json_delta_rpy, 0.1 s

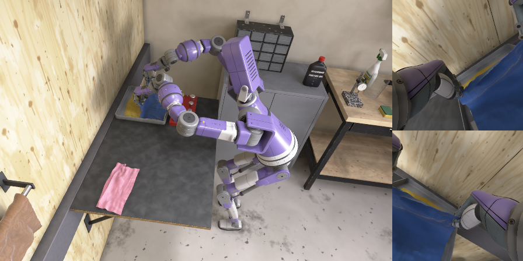R 674 -236 1020, 16 -1 -99, 99 -3 16, 0, tips 15 38 125, 23 49 125, 4 48 126, -12 47 122. L 677 -38 1008, 16 0 -99, -99 3 -16, 0, tips 14 -38 125, 22 -49 125, 4 -50 126, -12 -47 122. Base. Camera 358 1168 1980, -1 -73 -69, -99 -8 9

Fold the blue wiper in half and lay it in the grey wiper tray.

{"right": {"position": {"x": -5.4, "y": 0.3, "z": 0.2}, "rotation": {"roll": 0.2, "pitch": 0.7, "yaw": 0.0}}, "left": {"position": {"x": -4.9, "y": 0.2, "z": 0.8}, "rotation": {"roll": -0.1, "pitch": 0.6, "yaw": 0.0}}}
